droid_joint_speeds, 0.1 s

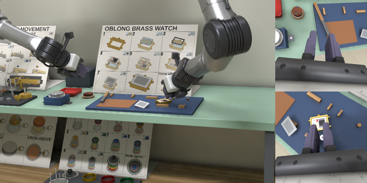R joints -29 26 -27 106 39 -17 144, 246 -131 908, 58 57 -58, 70 -72 0, 12. L joints 16 53 -108 126 124 76 103, 180 184 993, 79 -21 -58, -26 -97 -1, 22. Torso joints 612. Base. Camera -1285 -562 1331, 91 33 -25, 33 -94 -5

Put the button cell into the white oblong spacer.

[0.16, -0.12, -0.04, -0.16, 0.00, -0.04, -0.03, 0.91, 0.00, -0.01, 0.00, 0.00, 0.00, 0.00, 0.00, 0.77, 0.000, 0.000, 0.000, 0.00]
